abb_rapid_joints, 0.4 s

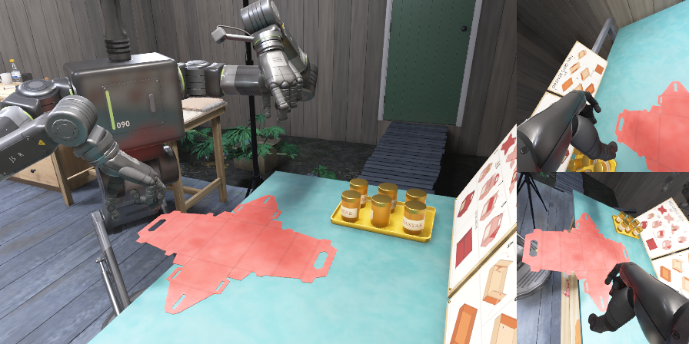R joints 73 39 -55 102 92 -89 -26, 446 -124 178, -2 -14 -99, 10 98 -14, 41, tips 16 6 122, 15 79 112, 6 44 75, -10 40 66, -21 39 60. L joints 90 40 -51 102 69 -101 38, 510 182 326, -4 2 -100, -97 23 4, 41, tips 16 -6 122, 15 -79 112, 6 -43 75, -10 -40 66, -21 -39 60. Torso joints 269. Base. Camera 1172 -270 554, -78 48 -40, 54 84 -5
T_ROB_R: MoveAbsJ [72.9,39.4,-54.6,102.4,91.5,-88.6,-25.7], vmax, fine, tool0;
T_ROB_R: g_MoveTo 40.7;
T_ROB_R: Set_thumb [15.5,5.7,122.3];
T_ROB_R: Set_index [15.4,79.0,111.6];
T_ROB_R: Set_middle [6.3,43.8,74.7];
T_ROB_R: Set_ring [-9.8,40.1,66.0];
T_ROB_R: Set_little [-21.2,38.5,60.2];
T_ROB_L: MoveAbsJ [90.4,40.2,-51.4,101.8,69.3,-101.0,38.0], vmax, fine, tool0;
T_ROB_L: g_MoveTo 40.5;
T_ROB_L: Set_thumb [15.6,-5.7,122.3];
T_ROB_L: Set_index [15.4,-79.0,111.6];
T_ROB_L: Set_middle [6.4,-43.4,74.5];
T_ROB_L: Set_ring [-10.0,-40.1,66.1];
T_ROB_L: Set_little [-21.4,-39.1,59.8];
Set_torso [269.1];
Set_base [0.0,0.0,0.0];

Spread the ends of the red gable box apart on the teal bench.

T_ROB_R: MoveAbsJ [67.9,37.2,-57.3,101.0,86.0,-83.3,-27.5], vmax, fine, tool0;
T_ROB_R: g_MoveTo 22.5;
T_ROB_R: Set_thumb [15.8,20.7,107.8];
T_ROB_R: Set_index [17.0,72.6,107.4];
T_ROB_R: Set_middle [6.3,43.7,74.6];
T_ROB_R: Set_ring [-9.9,40.1,66.0];
T_ROB_R: Set_little [-20.9,38.5,60.0];
T_ROB_L: MoveAbsJ [72.7,57.6,-47.1,119.1,75.5,-89.9,28.4], vmax, fine, tool0;
T_ROB_L: g_MoveTo 22.3;
T_ROB_L: Set_thumb [15.9,-20.7,107.8];
T_ROB_L: Set_index [17.0,-72.6,107.4];
T_ROB_L: Set_middle [6.5,-43.4,74.4];
T_ROB_L: Set_ring [-9.4,-40.6,66.1];
T_ROB_L: Set_little [-20.9,-38.8,59.8];
Set_base [0.0,-0.2,0.0];
